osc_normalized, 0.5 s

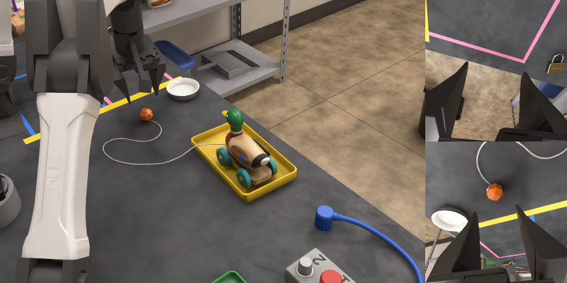R 325 109 65, 4 25 -97, -100 3 -3, 54. L 369 382 147, 4 -1 -100, -25 97 -2, 75. Camera 109 -657 578, 33 70 -64, 89 -46 -4

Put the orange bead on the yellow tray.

[0.004, 0.005, -0.043, -0.008, 0.005, -0.002, -0.45, 0.000, 0.000, 0.000, 0.000, 0.000, 0.000, -1.00]
